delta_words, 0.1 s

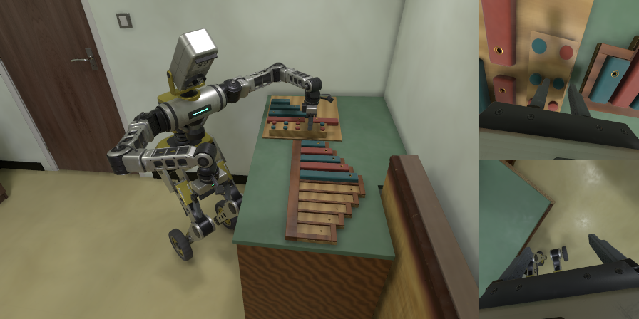R -141 753 763, 0 100 0, -77 0 -64, 110. L 290 802 1326, 0 100 0, -19 0 -98, 37. Base. Camera 1652, -4 60 80, 100 7 0

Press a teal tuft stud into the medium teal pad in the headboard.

R right 0 L down 7 B500500500
